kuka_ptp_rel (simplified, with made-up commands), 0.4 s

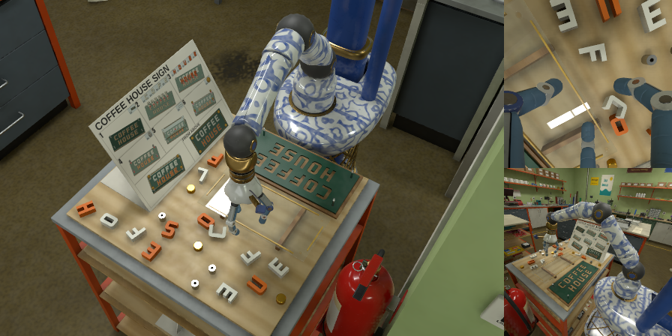R joints -5 36 2 74 6 62 64, 632 100 113, 13 14 -98, 51 -86 -5, 69, tips 0 -42 147, 37 21 147, -37 21 147. Torso joints 484. Base. Camera 1217 479 1209, -53 -32 -79, -54 84 1

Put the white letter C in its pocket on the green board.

PTP_REL {A1 2.25, A2 18.20, A3 0.55, A4 -28.17, A5 -7.21, A6 18.68, A7 -18.30}
GRIP(49.9)
SET_thumb({thumb_x 0.0, thumb_y 3.5, thumb_z -1.2})
SET_index({index_x -4.7, index_y -1.6, index_z -1.1})
SET_middle({middle_x 4.3, middle_y -2.0, middle_z -1.1})
